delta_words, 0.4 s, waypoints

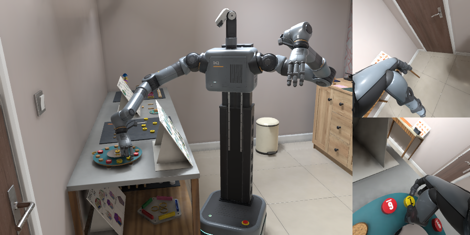R -290 703 1547, -1 100 -1, 32 -1 -95, 13, tips 17 25 108, 26 65 109, 6 45 64, -14 42 57. L 485 284 1340, 0 100 0, 40 0 92, 96, tips 17 13 122, 29 -106 123, 6 -107 125, -18 -107 121. Base. Camera 736, -2 30 95, 100 5 0

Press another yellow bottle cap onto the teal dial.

R down 20 away 2 tipaway 1 close 13t503520491i498480488m500500500r500500501 L left 3 down 1 near 2 tipaway 0
